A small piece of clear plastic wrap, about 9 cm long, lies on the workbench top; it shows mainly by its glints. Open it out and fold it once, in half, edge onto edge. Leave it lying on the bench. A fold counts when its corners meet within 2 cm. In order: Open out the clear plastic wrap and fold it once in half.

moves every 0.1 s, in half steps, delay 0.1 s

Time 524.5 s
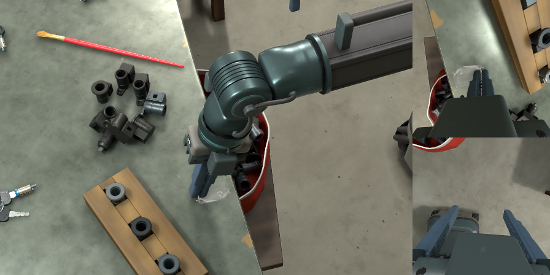C557 R524725477500600500465500594080e548663485 L483723374473596494406472479001e525663385

L502492501499500504500
L502492501499500504500
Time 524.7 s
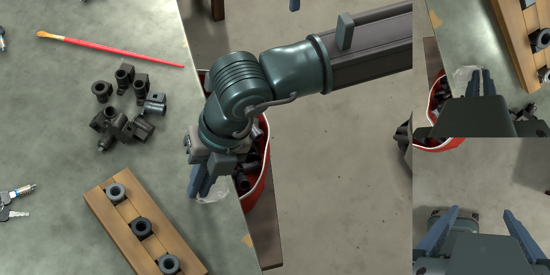C557 R524725478500600500465500594080e548663485 L483723374472596494407471479013e526663385

hold
hold
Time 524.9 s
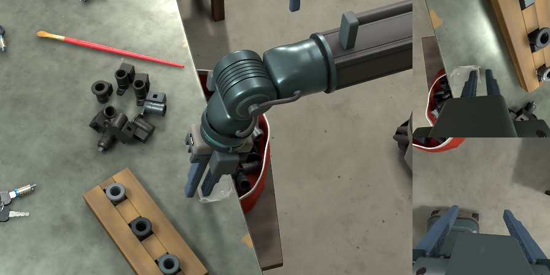C557 R524725478500600500465500594080e548663485 L483723374470595494407470479014e527663385

L500488500499500511500
L500480500497500520500
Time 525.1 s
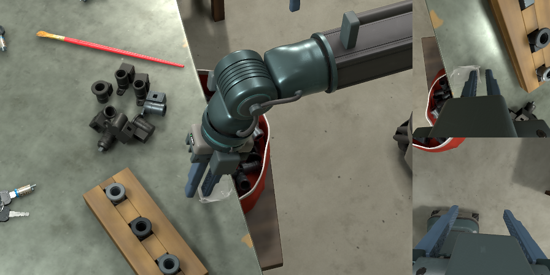C557 R524725478500600500465500594080e548663485 L483723374470595493407469479014e527663385

L504478501495500520500
L504476501494500521500
